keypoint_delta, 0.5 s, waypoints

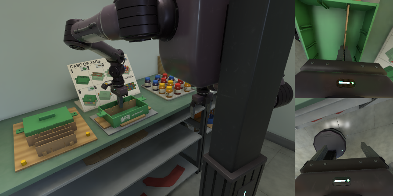R 285 544 912, 0 100 0, 88 0 48, 110. L -172 491 936, 0 100 0, -63 0 78, 2. Base. Camera 1349, -2 43 90, 100 4 0

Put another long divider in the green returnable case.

R499500500501500499501499499 L500502500489499516514499484 B500500500
